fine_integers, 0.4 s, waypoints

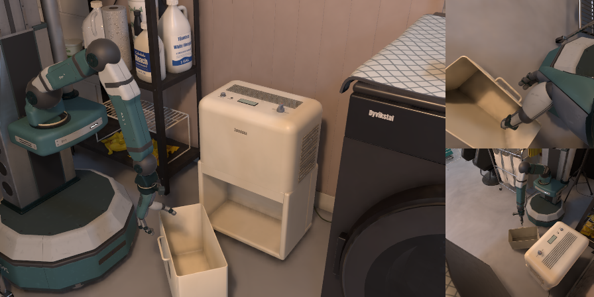R 497 53 333, 37 48 -80, -49 -63 -60, 86, tips 15 -4 124, 21 97 125, 4 97 125. Camera 1381 -863 1366, -49 71 -51, 83 56 0
49671,5262,33290,-23838,8077,-2697,8592,1513,-367,12419,2112,9716,12521,413,9735,12528

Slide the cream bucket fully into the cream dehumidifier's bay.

49665,5265,31056,-23839,8078,-2698,8619,1529,-371,12417,2111,9789,12554,411,9757,12528
